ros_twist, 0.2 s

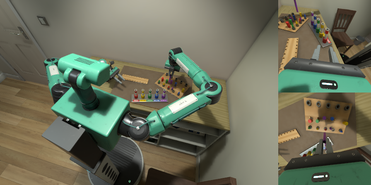R 642 -243 198, 2 0 -100, 3 -100 0, 11. L 466 103 135, -13 -89 -44, -99 15 0, 30. Base. Camera -183 -379 1044, 53 27 -80, 44 -90 -1

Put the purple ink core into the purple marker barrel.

right_twist: {linear: {x: -0.217, y: 0.001, z: 0.071}, angular: {x: 0.00, y: 0.00, z: 0.00}}
right_gripper: {position: 0.009}
left_twist: {linear: {x: 0.000, y: 0.000, z: 0.000}, angular: {x: 0.00, y: 0.00, z: 0.00}}
left_gripper: {position: 0.030}
cmd_vel: {linear: {x: 0.000, y: 0.000}, angular: {z: 0.00}}
